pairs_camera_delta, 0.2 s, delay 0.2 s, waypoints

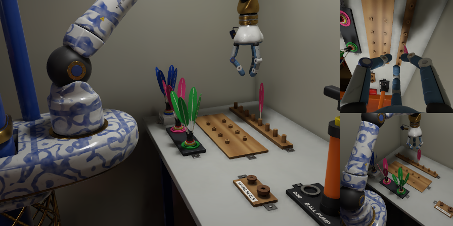R 257 -136 1111, 8 95 29, 99 -3 -15, 24, tips 0 -20 147, 18 10 147, -17 10 147. Base. Camera 475, -6 -94 -35

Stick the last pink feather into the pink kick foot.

position x=+35 y=+4 z=-4 rotation rx=+1.1 ry=-16.2 rz=-4.7 grip=+1 thumb thumb_x=+0 thumb_y=+1 thumb_z=+1 index index_x=+0 index_y=+0 index_z=+0 middle middle_x=+0 middle_y=+0 middle_z=+0 | base forward=-1 left=-1 turn_left=+0.0
